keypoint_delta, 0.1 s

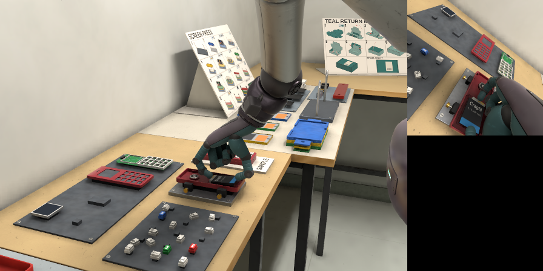R 45 362 805, 6 99 -9, -93 9 36, 31, tips 16 16 108, 16 78 109, 6 45 63, -10 42 56, -22 42 51. Base. Camera 385, 0 31 95, 100 -1 0

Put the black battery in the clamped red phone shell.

R498500502486502505515500494t500505499i501495499m500500500r500500500l500500500
